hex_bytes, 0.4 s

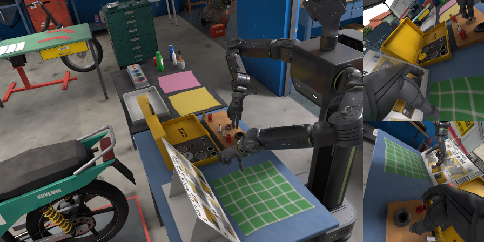R 175 878 1201, 0 100 0, -43 0 -90, 62, tips 13 2 105, 20 76 106, 5 76 105, -9 34 55, -18 33 50. L 104 868 900, -2 100 1, 81 2 -59, 81, tips 13 9 104, 20 -88 105, 6 -88 105, -8 -34 56, -18 -33 51. Base. Camera 993, -7 57 82, 99 12 0

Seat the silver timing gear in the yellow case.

8347DF98B8017ED81C3AA800800800800800800800800800800800800800800800800800800800800800000800800800800800800800800800800800800800800800800800800
